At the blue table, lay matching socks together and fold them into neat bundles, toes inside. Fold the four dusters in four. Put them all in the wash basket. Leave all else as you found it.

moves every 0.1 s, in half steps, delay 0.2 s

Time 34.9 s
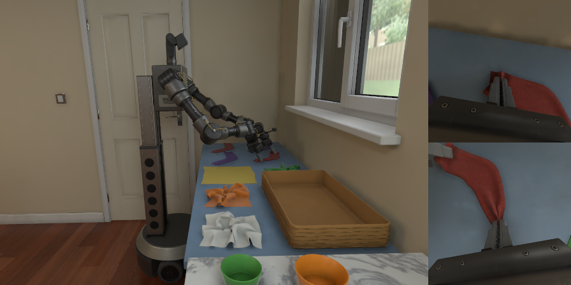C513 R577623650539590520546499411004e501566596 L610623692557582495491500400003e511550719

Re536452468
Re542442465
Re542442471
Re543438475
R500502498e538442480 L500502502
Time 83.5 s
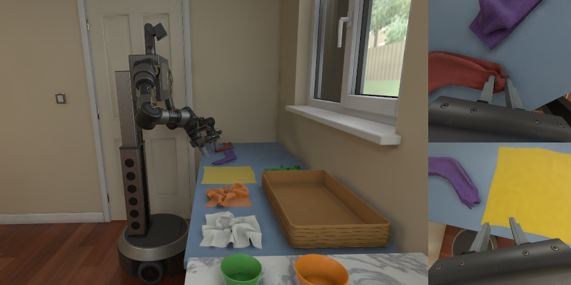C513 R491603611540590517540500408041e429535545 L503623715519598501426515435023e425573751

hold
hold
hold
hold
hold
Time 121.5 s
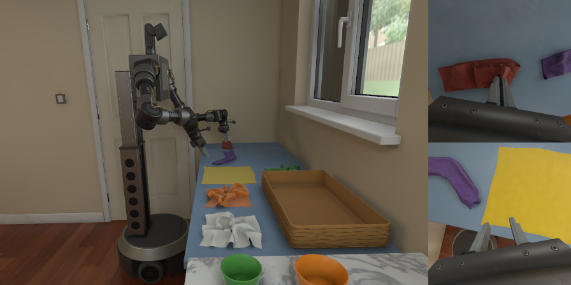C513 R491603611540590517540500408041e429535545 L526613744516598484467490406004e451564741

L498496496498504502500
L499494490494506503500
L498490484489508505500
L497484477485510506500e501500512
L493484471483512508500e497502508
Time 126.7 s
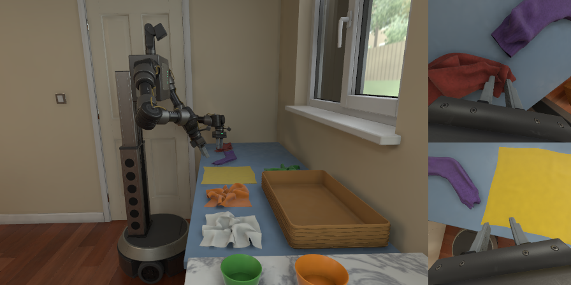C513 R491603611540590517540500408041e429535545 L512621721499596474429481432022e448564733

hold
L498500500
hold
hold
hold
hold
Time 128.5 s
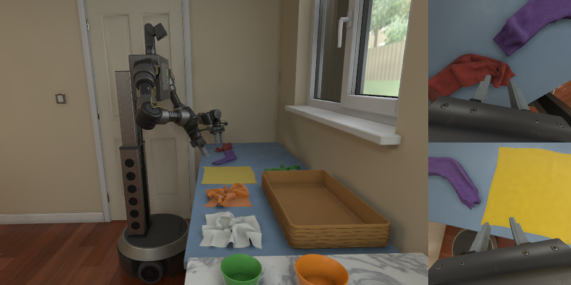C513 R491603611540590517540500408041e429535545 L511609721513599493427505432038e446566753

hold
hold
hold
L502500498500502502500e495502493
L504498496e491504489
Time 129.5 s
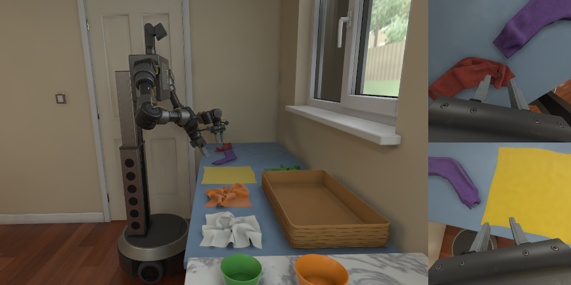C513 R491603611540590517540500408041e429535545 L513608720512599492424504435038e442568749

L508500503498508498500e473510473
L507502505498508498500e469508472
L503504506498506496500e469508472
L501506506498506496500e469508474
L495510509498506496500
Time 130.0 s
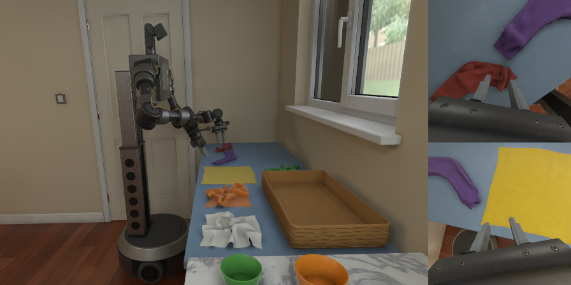C513 R491603611540590517540500408041e429535545 L515609721513599490420504440038e436570743

L493510507498506496500e472504479
L493510507498504496500e474502479
L491508505496504498500e478502479
L491508507e483502486
L492506503498502498500e487502490
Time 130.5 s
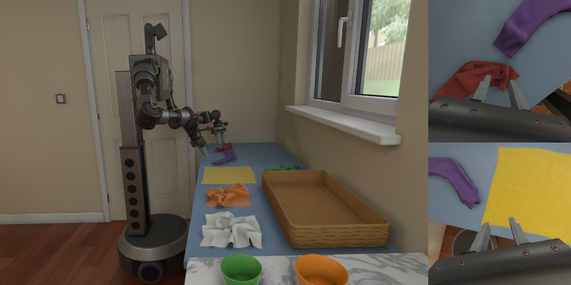C513 R491603611540590517540500408041e429535545 L514611723515598488418506443038e429571737

Le492502497
L500500502
hold
hold
hold
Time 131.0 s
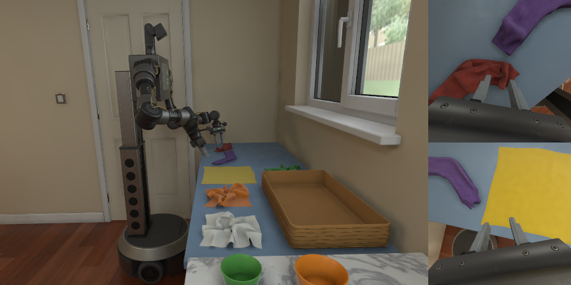C513 R491603611540590517540500408041e429535545 L513612723516598487417506444038e427571736

L500508500500500500507
L498518500
L498528500
L500534500
L500536502
L500536502
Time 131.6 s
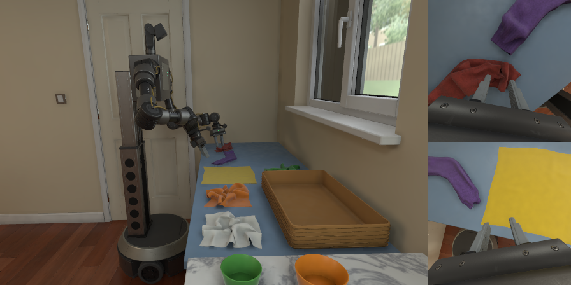C513 R491603611540590517540500408041e429535545 L513618723516598487417506444038e427571736

L500528500
L500518500
L500508500
L498504500
hold
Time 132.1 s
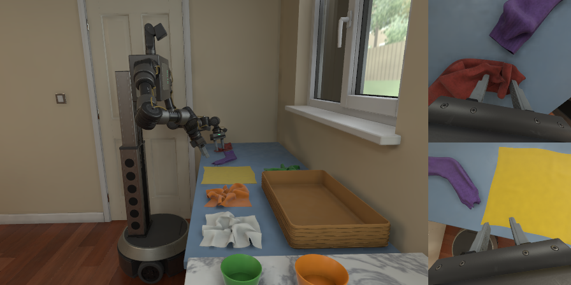C513 R491603611540590517540500408041e429535545 L513623723516598487418506444045e426572737

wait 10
L496504498500500500525
L493504495
L487504492
L485504490
L487504492
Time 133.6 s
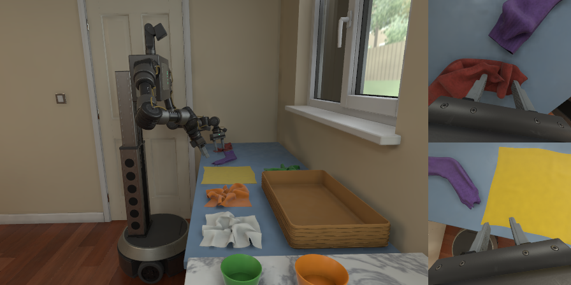C513 R491603611540590517540500408041e429535545 L512623723516598486418506444067e425572737

hold
hold
hold
hold
L496504498502500500525
L491504495
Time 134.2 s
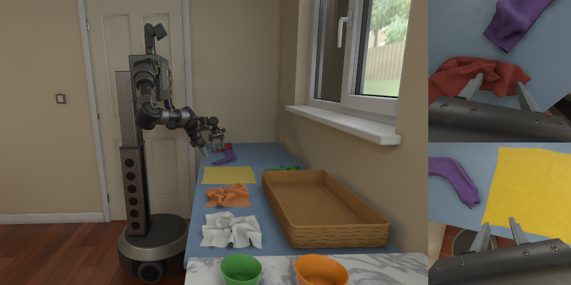C513 R491603611540590517540500408041e429535545 L510623721516598486418506444070e424572737

L487504492
L485504490
L489506493
hold
hold
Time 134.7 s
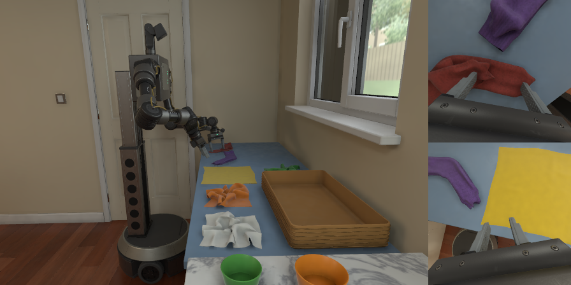C513 R491603611540590517540500408041e429535545 L508623720516598487418506444095e422572737

hold
L498486500500502498500
L496470500
L498472498
hold
hold
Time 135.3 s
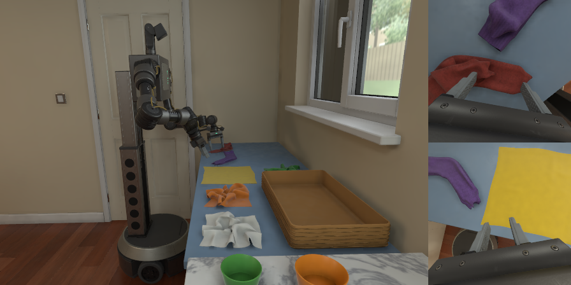C513 R491603611540590517540500408041e429535545 L507619720516598487417506444095e422572737

hold
L535500514495490506460
L562500523493484511460
L551498516495488509460
L519500506498494504462
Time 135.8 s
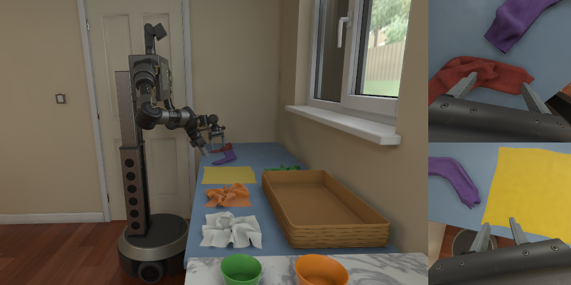C513 R491603611540590517540499408041e429535545 L514618722513598485421502439088e429571735

hold
hold
hold
hold
hold
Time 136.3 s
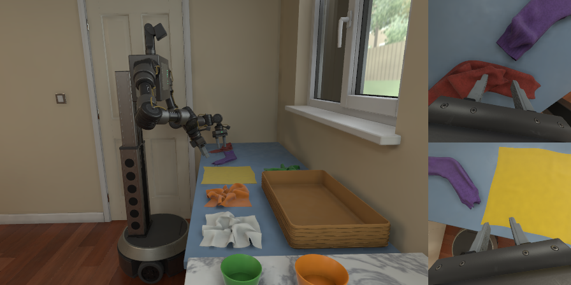C513 R491603611540590517540499408041e429535545 L516618723512598484422500437050e432570734

L500500500
L498500500
L498504500
L498508500
L500514500
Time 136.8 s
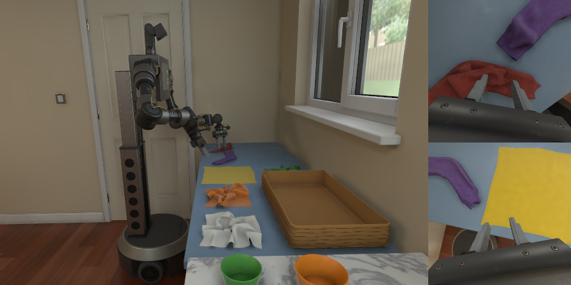C513 R491603611540590517540500408041e429535545 L516619723512598484422500437050e432570734

L500516500
L498514500
L498508500
L498504500
L500502500
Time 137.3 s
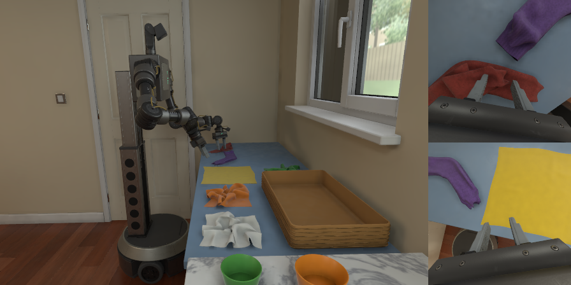C513 R491603611540590517540500408041e429535545 L516622723512598484422500437050e431570734

hold
hold
hold
L507500507502500498490
L515500512500500500490
L513500510500500500490
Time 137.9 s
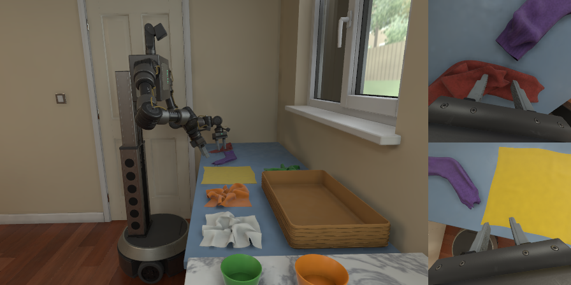C513 R491603611540590517540500408041e429535545 L516622723513598485422500437046e431570735

L506498503500500500490
hold
L500498500500500500497
L500500500
hold
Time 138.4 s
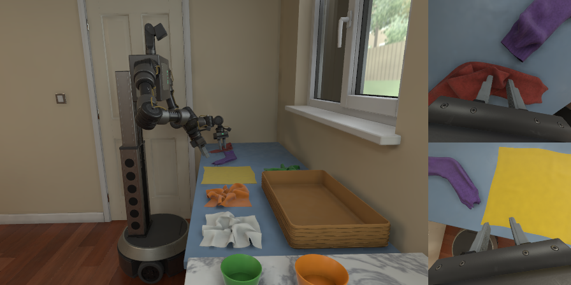C513 R491603611540590517540500408041e429535545 L518622724513598485422500437027e433570735

hold
hold
L507500507500500500490
L515500514500500500490
L513500512500500500491
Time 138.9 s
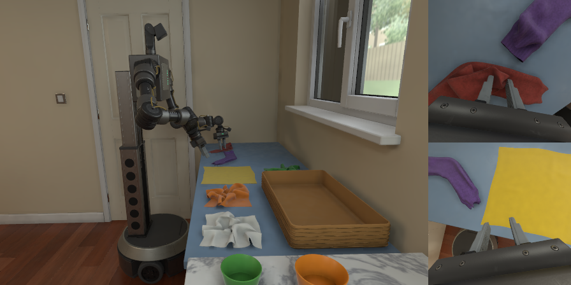C513 R491603611540590517540500408041e429535545 L518622725512598485422500437017e434570735

L504500504500500500491
L500500500500500500493
hold
hold
hold
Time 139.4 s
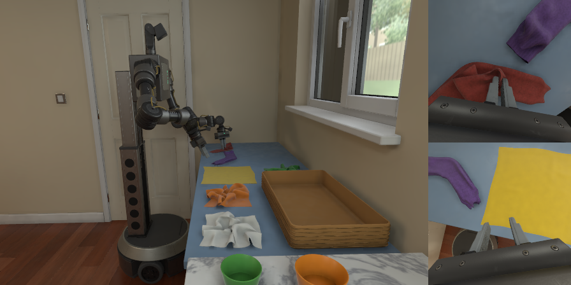C513 R491603611540590517540500408041e429535545 L520622726512598485422500437005e435569736

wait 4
L502492502
L502484504498500498500
L503474508498498498500
L505466509498496498500
L507460511498496498500
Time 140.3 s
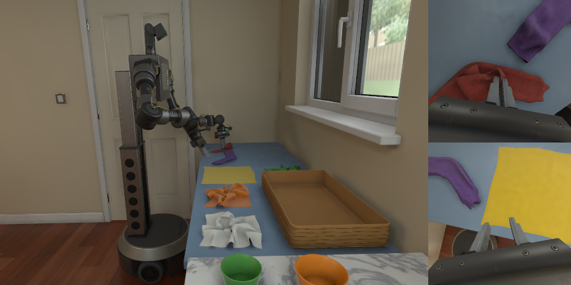C513 R491603611540590517540500408041e429535545 L520619727513598484422500437005e435569735

L507460511496496498500
L505460511496496498500e508498503
L503456508e505500507
L498458504498500496500e497502506
L492458499501502492500
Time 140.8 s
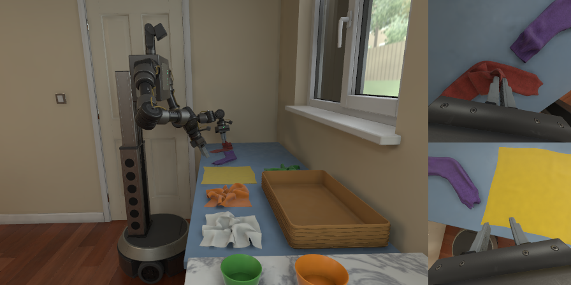C513 R491603611540590517540500408041e429535545 L522608729516597482425500434005e436569735

L487460494501504490500
L485460492503504490500
L487466490503504492500
L489472493503504492500
L493480495501504494500
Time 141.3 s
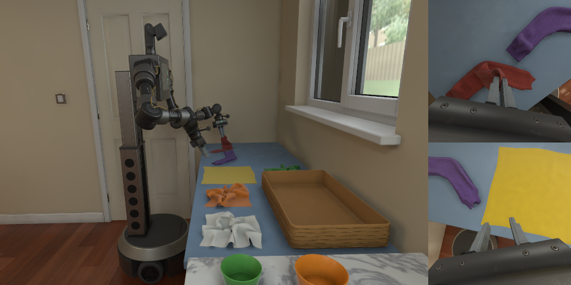C513 R491603611540590517540500408041e429535545 L519598728523596483423507436005e432570737

L494488497
L496492498
hold
L500500500
hold
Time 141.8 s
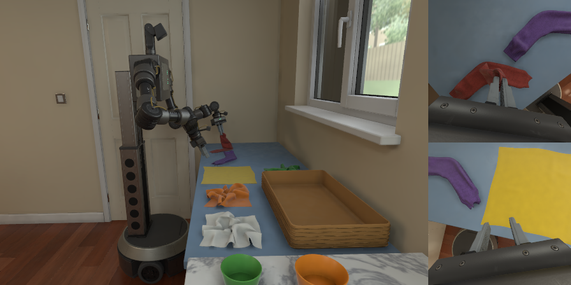C513 R491603611540590517540500408041e429535545 L517595727525595483422510438005e431571737

L500500500500500498500
hold
L492506497502502500500
L487512492502502500500
L479518490504502498500
L473522487504502498500
